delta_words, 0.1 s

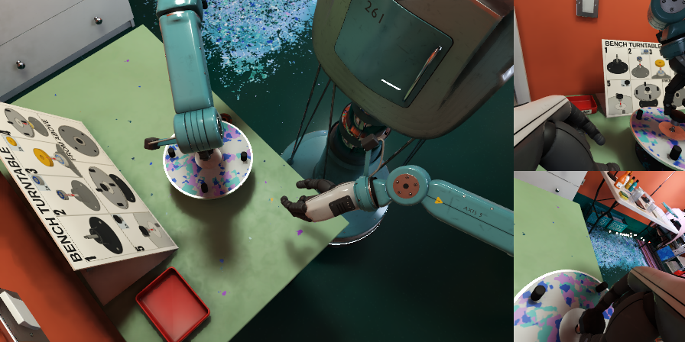R -75 766 400, -1 99 -14, 11 14 98, 16, tips 15 26 124, 16 69 125, 6 45 63. L 106 747 291, -50 71 50, 71 0 70, 17, tips 16 -25 124, 15 -70 126, 7 -44 74. Base. Camera 899, 4 91 41, 100 -4 0

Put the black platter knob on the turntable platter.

R right 1 down 7 tipaway 1 close 15t502518495i501483495m500500500 L right 0 close 1t500500500i500500500m500500500 B500500500
